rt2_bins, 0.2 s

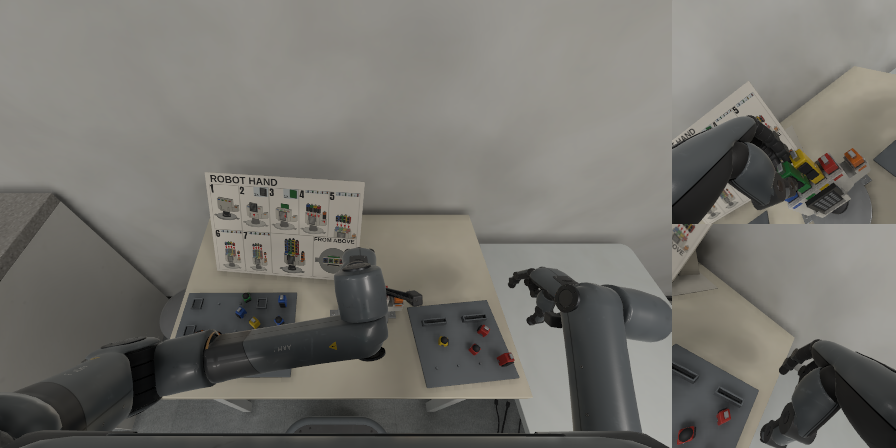R 391 -420 173, -1 1 -100, 100 -1 -1, 46, tips 17 4 124, 27 89 125, 6 44 74, -13 40 66. L 422 -61 202, 2 -3 -100, -100 2 -2, 19, tips 16 -29 123, 25 -64 125, 6 -64 125, -14 -43 56. Base. Head 0 53. Camera 125 0 801, 61 0 -79, 0 -100 0

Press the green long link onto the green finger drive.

0 128 128 128 128 128 128 132 128 128 128 128 128 128 128 128 128 128 128 128 128 128 128 128 128 128 201 128 131 129 128 126 129 128 126 128 128 128 128 128 128 128 128 128
